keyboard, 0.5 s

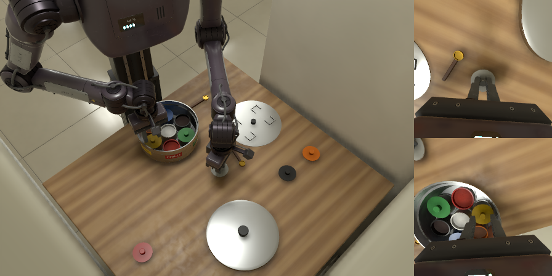R -180 1074 716, -1 100 0, -88 0 -47, 34. L 43 1133 632, 0 100 1, -50 1 -87, 15. Base. Camera 2016, 0 84 55, 100 0 0

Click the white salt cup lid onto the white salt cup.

R> a1 r30 s68 e4 L> a7 r64 w5 x15
